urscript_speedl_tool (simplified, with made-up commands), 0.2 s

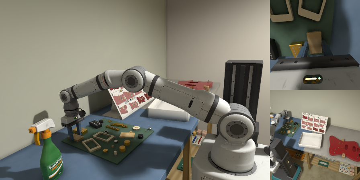R -340 472 875, 0 100 0, -53 0 -85, 42. Base. Camera 501, -1 26 96, 100 5 0

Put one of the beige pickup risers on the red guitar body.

speedl(in_tool([0.003, -0.008, -0.103, 0.00, 0.00, 0.00]), a=5)
rq_move(168)
set_base([0.000, 0.000, 0.00])
